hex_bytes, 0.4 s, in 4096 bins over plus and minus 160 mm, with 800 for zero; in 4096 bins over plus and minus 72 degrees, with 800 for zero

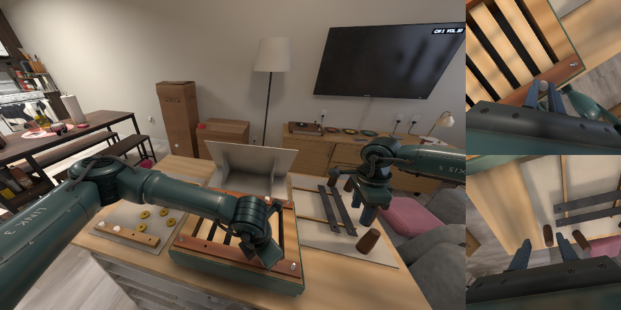R 385 392 313, 15 99 -4, 25 0 97, 50. L 84 449 222, 25 96 15, 52 0 -85, 18. Base. Camera 583, 0 52 86, 100 0 0

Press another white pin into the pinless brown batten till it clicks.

8008008008008008008B87E3802869800800800FFF800800800
